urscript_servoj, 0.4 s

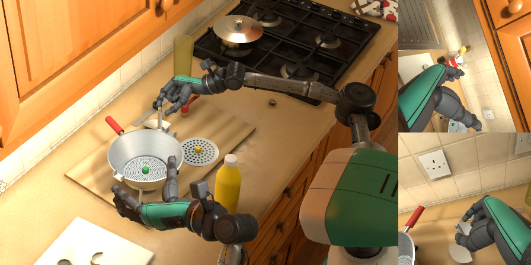R joints -31 97 48 91 -88 35 -114, 636 -450 105, 50 58 -65, 76 -65 -1, 16, tips 15 25 124, 15 69 125, 7 43 74, -10 40 66, -21 39 59. L joints 102 42 -31 117 61 -91 145, 511 105 415, 56 -82 -5, -74 -53 41, 96, tips 15 12 123, 21 -106 124, 4 -106 125, -13 -107 122, -28 -104 102. Torso joints 171. Base. Camera 240 917 1307, 15 -72 -67, -97 -25 5
servoj([-0.5495, 1.6847, 0.8445, 1.5960, -1.5318, 0.6169, -1.9854]) # right
rq_move(213) # right
set_thumb([0.015, 0.025, 0.124]) # right
set_index([0.015, 0.069, 0.125]) # right
set_middle([0.007, 0.043, 0.074]) # right
set_ring([-0.010, 0.040, 0.066]) # right
set_little([-0.021, 0.039, 0.059]) # right
servoj([1.7716, 0.7329, -0.5339, 2.0465, 1.0591, -1.5905, 2.5390]) # left
rq_move(0) # left
set_thumb([0.015, 0.012, 0.123]) # left
set_index([0.021, -0.106, 0.124]) # left
set_middle([0.004, -0.106, 0.125]) # left
set_ring([-0.013, -0.107, 0.122]) # left
set_little([-0.028, -0.104, 0.102]) # left
set_torso([0.171])
set_base([0.000, 0.000, 0.0000])

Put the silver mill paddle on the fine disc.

servoj([-0.5695, 1.7131, 0.8252, 1.5967, -1.5517, 0.5759, -1.9416]) # right
rq_move(214) # right
set_middle([0.007, 0.043, 0.073]) # right
set_ring([-0.010, 0.040, 0.065]) # right
set_little([-0.022, 0.039, 0.059]) # right
set_base([0.000, 0.000, 0.0001])
